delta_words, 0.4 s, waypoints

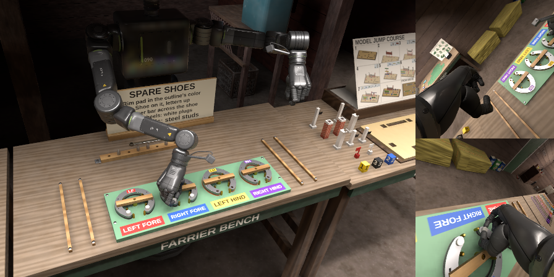R -52 889 840, 0 100 0, -44 0 -90, 2, tips 18 34 107, 18 58 108, 6 45 63, -10 43 56, -22 42 51. L 348 620 1110, -1 100 -1, -7 1 100, 14, tips 18 -26 106, 17 -68 108, 6 -43 74, -10 -40 66, -21 -39 60. Base. Camera 920, 4 59 81, 100 -7 0

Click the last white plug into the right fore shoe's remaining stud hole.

R up 3 tipaway 0 close 2t502520487i504481487m500500499r500501499l501501500 L away 1 tipaway 0 open 1t500500500i500501500m500500500r500500499l500500499 B500500500
